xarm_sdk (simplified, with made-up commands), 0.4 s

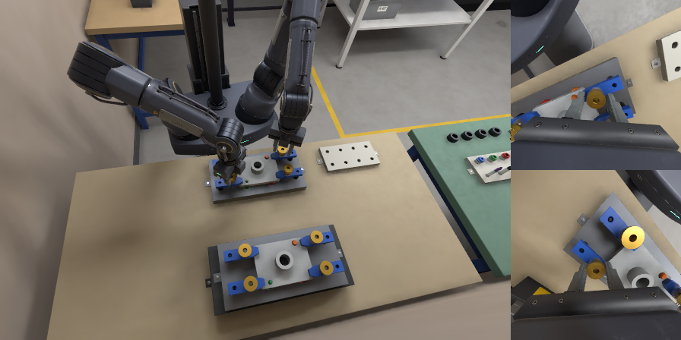R 388 -60 102, 0 0 -100, -65 76 0, 34. L 339 145 102, -1 0 -100, 61 79 -1, 41. Base. Camera 769 -155 833, -45 21 -87, 34 94 6
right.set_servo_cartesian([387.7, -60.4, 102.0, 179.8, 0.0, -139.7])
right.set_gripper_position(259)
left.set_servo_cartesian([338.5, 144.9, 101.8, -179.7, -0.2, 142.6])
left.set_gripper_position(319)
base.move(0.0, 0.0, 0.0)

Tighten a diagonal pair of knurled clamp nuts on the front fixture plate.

right.set_servo_cartesian([387.6, -59.9, 101.9, 179.8, -0.1, -139.6])
right.set_gripper_position(172)
left.set_servo_cartesian([338.2, 145.4, 101.2, -180.1, 0.0, 143.1])
left.set_gripper_position(173)
base.move(0.1, -0.1, 0.0)
